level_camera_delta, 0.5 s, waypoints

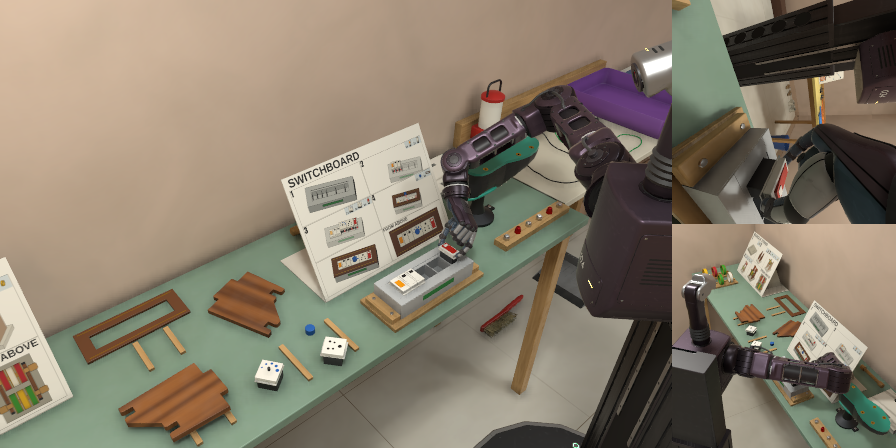R 250 850 1025, -49 78 -39, 62 -1 -79, 26, tips 12 13 104, 12 65 105, 5 38 53, -8 35 47, -18 35 42. Base. Camera 1713, -1 60 80, 100 2 0

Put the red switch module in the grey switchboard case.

R501511500501500501485t501512498i501487498m500500500r500499501l500500500 B499500500
